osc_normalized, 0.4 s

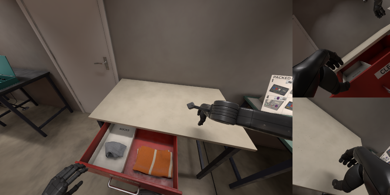R 437 -306 280, 10 -4 -99, 91 -39 11, 51, tips 15 14 124, 21 79 125, 4 80 125, -13 79 122, -27 82 109. L 210 277 177, 66 -35 -66, -59 31 -75, 50, tips 15 -15 125, 21 -79 125, 4 -79 125, -12 -80 121, -28 -82 109. Base. Camera 91 -2 712, 78 -1 -63, -2 -100 0

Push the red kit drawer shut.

[0.001, -0.003, -0.001, 0.000, 0.000, 0.000, -0.05, 0.000, 0.000, 0.000, 0.000, 0.000, 0.000, 0.000, 0.000, 0.000, 0.000, 0.000, 0.000, 0.000, 0.000, 0.000, -0.057, 0.007, -0.529, -0.027, -0.068, 0.168, -0.04, 0.000, 0.000, 0.000, 0.000, 0.000, 0.000, 0.000, 0.000, 0.000, 0.000, 0.000, 0.000, 0.000, 0.000, 0.000, 0.000, 0.000, 0.000]
